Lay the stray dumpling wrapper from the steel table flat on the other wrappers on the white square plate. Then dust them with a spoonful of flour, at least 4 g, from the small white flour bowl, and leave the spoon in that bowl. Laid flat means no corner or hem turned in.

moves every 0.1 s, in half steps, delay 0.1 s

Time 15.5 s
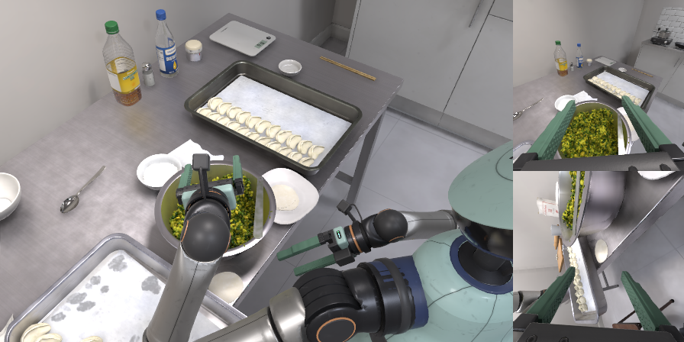C548 R523713367414550488549587507080e636713396 L486650388496537593598483511080e469690303

R456524481503504492500e452496486
R479512492
hold
hold
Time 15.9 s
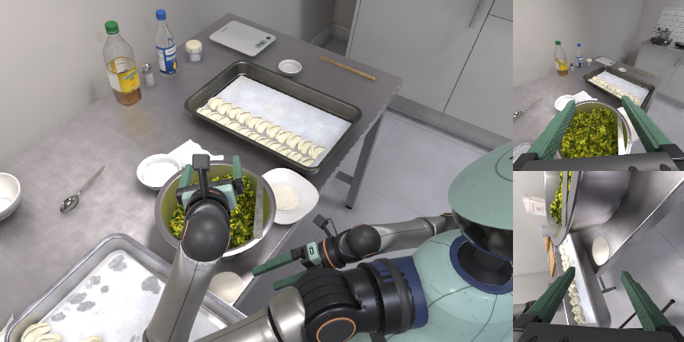C548 R513718363417555491554584506080e625712393 L486650388496537593598483511080e469690303

hold
R500500500
R496504500
R482522502e493490506
R469538503e485484507
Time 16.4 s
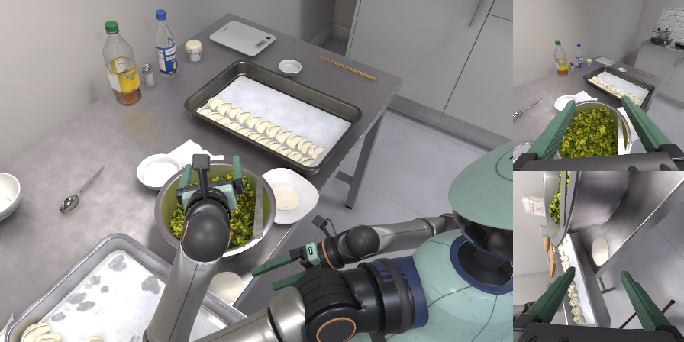C548 R512719363417554491554584506080e625712393 L486650388496537593598483511080e469690303

R457554506501500498500e475488499
R452562503499500497500e467484498
R454560504e469488493
R464552504e476498485
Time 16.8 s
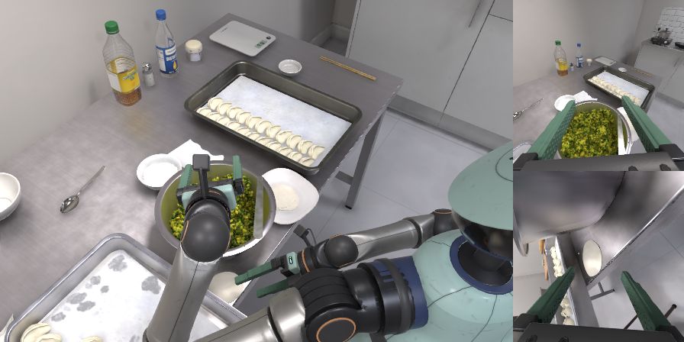C548 R502731364417556490555583506080e619708394 L486650388496537593598483511080e469690303

R481540499501500498500e487500489
R492530499e492498497
R496524500e497496503
R497520501e499496504
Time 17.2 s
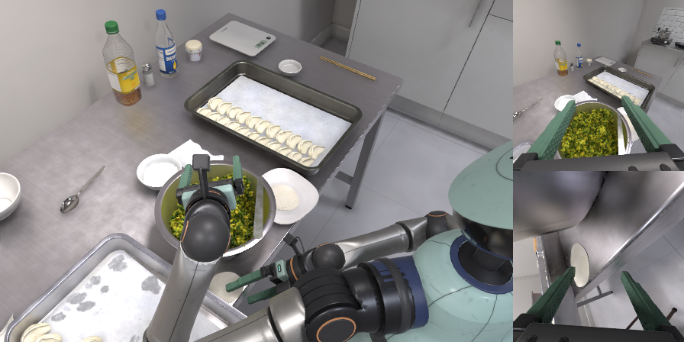C548 R498740364418556491556583506080e616708392 L486650388496537593598483511080e469690303

hold
hold
hold
R507508498
R513508494
